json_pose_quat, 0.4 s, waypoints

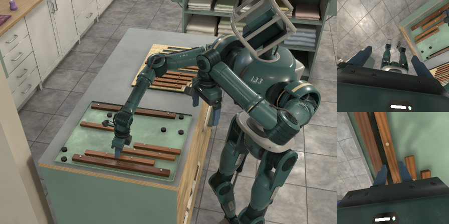R 603 -238 46, 15 -14 -98, -69 -73 0, 34. L 398 123 446, 0 0 -100, 0 -100 0, 110. Base. Camera 1015 972 1297, -38 -68 -63, -87 49 -1
{"right": {"position": [0.603, -0.238, 0.046], "rotation": [0.037, 0.924, -0.368, 0.096], "gripper": 0.034}, "left": {"position": [0.398, 0.123, 0.446], "rotation": [0.000, 1.000, 0.000, 0.000], "gripper": 0.110}, "base": [0.000, 0.000, 0.000]}

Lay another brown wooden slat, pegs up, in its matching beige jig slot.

{"right": {"position": [0.603, -0.237, 0.025], "rotation": [0.037, 0.926, -0.362, 0.098]}}
